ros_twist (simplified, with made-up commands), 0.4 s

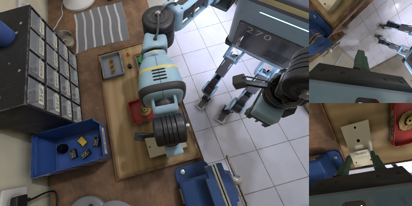R 619 -90 970, 1 0 -100, -59 -81 0, 57. L 426 55 1086, 0 0 -100, -100 -4 0, 0. Base. Camera 670 -50 1532, -22 -28 -93, -62 78 -9

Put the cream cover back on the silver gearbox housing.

right_twist: {linear: {x: -0.001, y: -0.005, z: -0.021}, angular: {x: 0.00, y: 0.00, z: 0.00}}
right_gripper: {position: 0.057}
left_twist: {linear: {x: 0.000, y: 0.000, z: 0.000}, angular: {x: 0.00, y: 0.00, z: 0.00}}
left_gripper: {position: 0.000}
cmd_vel: {linear: {x: 0.000, y: 0.001}, angular: {z: 0.000}}
